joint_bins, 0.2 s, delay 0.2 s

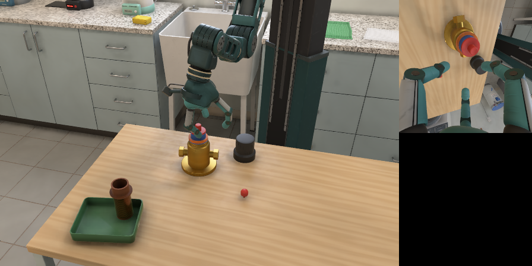R joints -31 31 86 -9 -97 -160, 471 230 1037, -31 -4 -95, -94 -12 31, 71, tips 0 -44 152, 38 22 152, -38 22 152. Torso joints 828. Base. Camera 1005 950 1603, -47 -68 -55, -82 58 -1

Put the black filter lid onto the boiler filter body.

128 128 128 128 128 128 124 128 128 128 128 128 128 128 128 128 128 90 128 128
